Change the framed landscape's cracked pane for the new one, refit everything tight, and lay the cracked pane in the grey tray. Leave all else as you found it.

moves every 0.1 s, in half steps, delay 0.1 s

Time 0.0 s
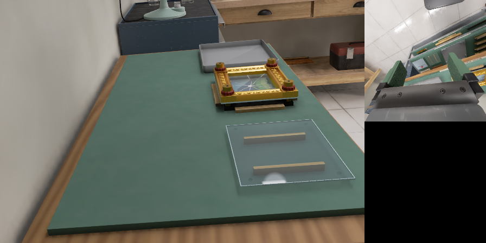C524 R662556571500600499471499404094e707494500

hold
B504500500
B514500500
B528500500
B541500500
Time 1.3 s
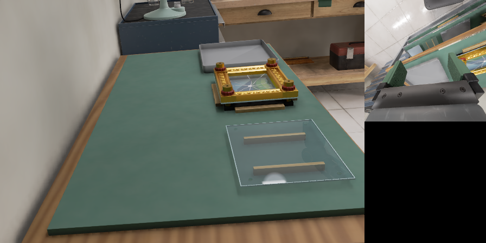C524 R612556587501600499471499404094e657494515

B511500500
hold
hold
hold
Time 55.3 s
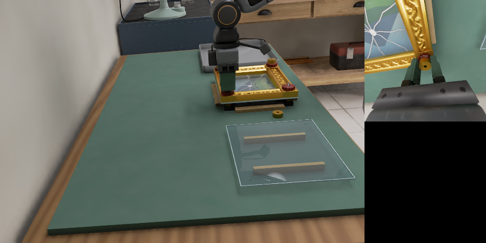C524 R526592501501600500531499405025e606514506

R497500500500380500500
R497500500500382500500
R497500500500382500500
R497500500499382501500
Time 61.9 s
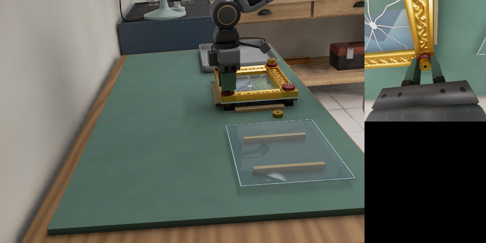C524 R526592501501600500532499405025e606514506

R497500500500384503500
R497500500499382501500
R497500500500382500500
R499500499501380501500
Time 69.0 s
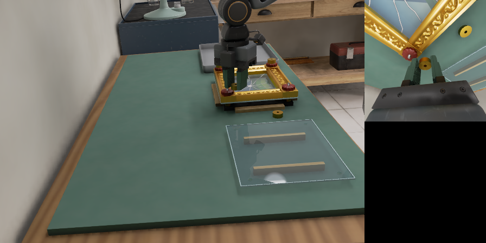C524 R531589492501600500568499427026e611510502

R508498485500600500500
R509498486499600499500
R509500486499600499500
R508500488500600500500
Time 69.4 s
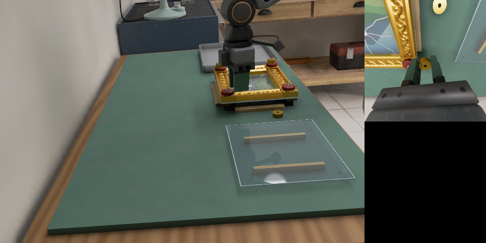C524 R533589489501600500499500400026e612509501

R508500488500600500500
R508498488499600501500
R509498486500598500500
R509500486500598500500
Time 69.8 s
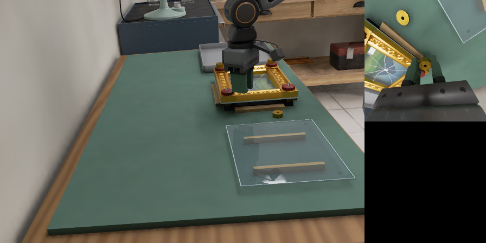C524 R535589486500600500431500428026e613508500

R506502486500596500500
R506514489500584500500
R506528492500564500500
R503550495500540500500
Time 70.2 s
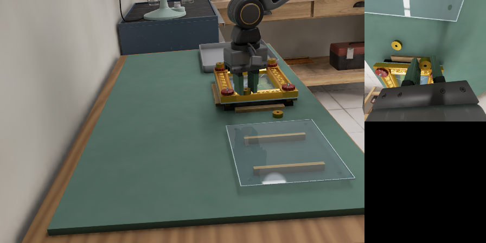C524 R537591483501600500401501486026e613509499

R501564499500518500500
R500560500
R500546500
R500530500499500501500
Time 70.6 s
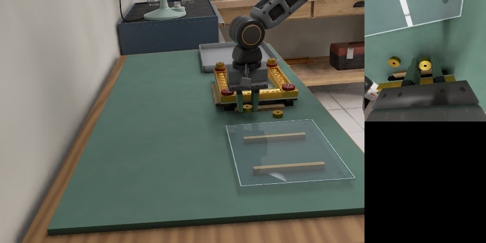C524 R537604483501600500400501500026e609512498

R500516500
hold
R500500500500500500518
hold
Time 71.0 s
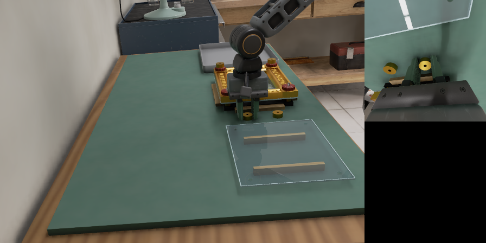C524 R537607483500600500400500500026e608513498

hold
hold
hold
hold
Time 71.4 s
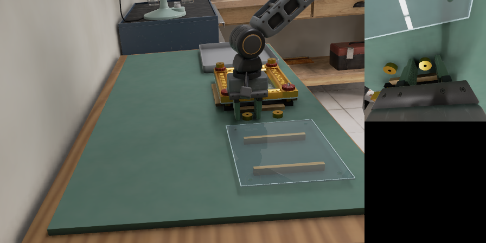C524 R537607483500600500400500500044e608513498

hold
hold
R500486500
R500470500
R500446500
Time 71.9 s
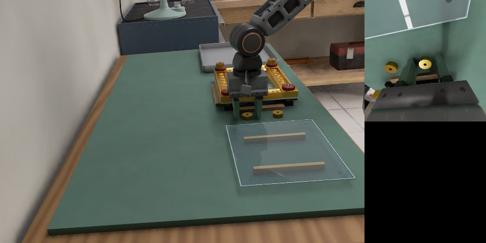C524 R537602483500600500400500500044e609512498

R500428503500502500500
R499426517500510500500
R495440534501522499500
R491464559500540497500
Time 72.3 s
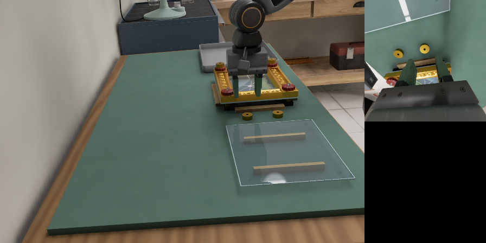C524 R536589486500600500400500508044e614508501

R487484581500556500500
R486494596500564500500
R487498597500566500500
R486502598500566500500
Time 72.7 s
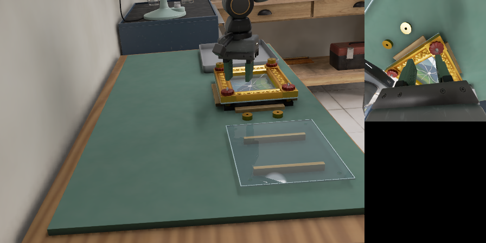C524 R533587506501600499415501552044e613508508

R486502598500566500500
R484500600500566500500
R484500600501566501500
R486500598501566499500
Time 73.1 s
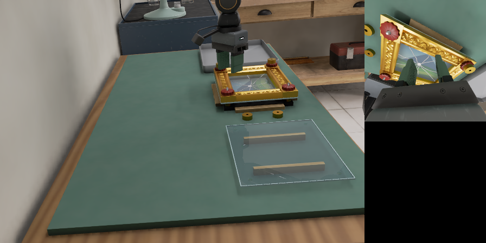C524 R530587528500600499451501587044e610511516

R486500598501566499500
R486502596501564501500
R486504587501558501500
R489508566500544500500
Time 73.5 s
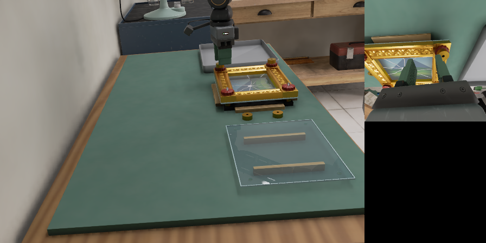C524 R527587549500600499498501600044e605517525

R493516541500528500500
R499520520500514500500
R500522506
R500518500
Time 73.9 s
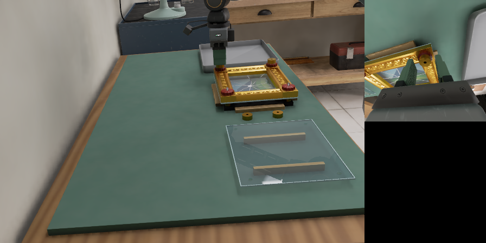C524 R526591555501600499511501599044e603520528

R499512499
hold
R500502500
hold
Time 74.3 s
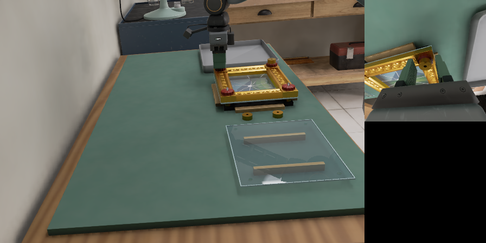C524 R526593555501600499511501599044e603520528

hold
hold
hold
hold
R500500500500502500492
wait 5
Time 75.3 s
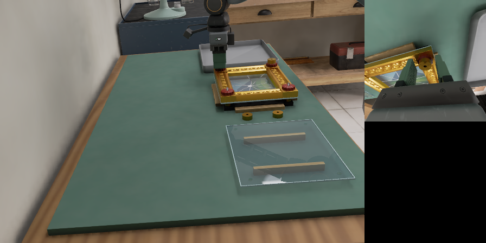C524 R526593555501600499512501599044e603520528

hold
hold
R500500500500500500464
hold
